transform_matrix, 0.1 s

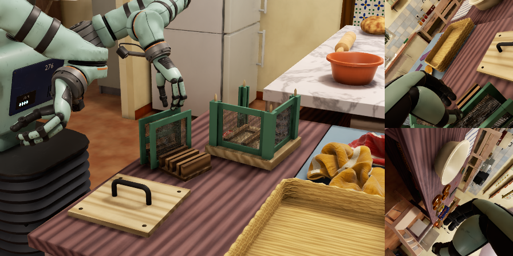R 474 -376 240, -49 -80 -34, 87 -48 -12, 33, tips 12 16 104, 18 62 105, 3 62 105. L 508 67 163, -1 0 -100, -96 27 0, 17, tips 13 -24 105, 18 -54 106, 4 -53 105. Base. Camera 1099 -942 564, -43 82 -37, 89 47 0
right matrix: 0.063 0.867 -0.494 0.474 0.354 -0.482 -0.801 -0.376 -0.933 -0.125 -0.337 0.240; gripper: 0.033; thumb: 0.012 0.016 0.104; index: 0.018 0.062 0.105; middle: 0.003 0.062 0.105
left matrix: -0.273 -0.962 -0.005 0.508 -0.962 0.273 0.000 0.067 0.001 0.005 -1.000 0.163; gripper: 0.017; thumb: 0.013 -0.024 0.105; index: 0.018 -0.054 0.106; middle: 0.004 -0.053 0.105
base: 0.000 0.000 0.000

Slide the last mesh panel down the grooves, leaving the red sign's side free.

right matrix: 0.063 0.867 -0.494 0.474 0.353 -0.483 -0.802 -0.376 -0.934 -0.124 -0.336 0.240; thumb: 0.013 0.017 0.105; index: 0.018 0.061 0.105; middle: 0.003 0.062 0.106
left matrix: -0.273 -0.962 -0.005 0.508 -0.962 0.273 0.000 0.066 0.001 0.005 -1.000 0.157; gripper: 0.018
